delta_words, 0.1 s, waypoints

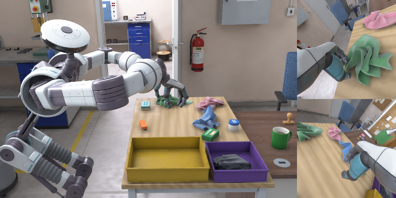R 122 612 1454, 1 100 0, 92 -1 40, 40, tips 21 28 153, 30 88 154, 6 89 155. L 71 729 1884, 0 100 -1, -85 0 -53, 35, tips 22 -31 153, 30 -85 155, 6 -86 155. Base. Camera 757, -1 37 93, 100 3 0

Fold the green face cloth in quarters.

R right 0 tipaway 0 close 1t500500499i500500500m500500500 L right 0 tipaway 0 open 1t500500501i500500499m500500500 B500500501
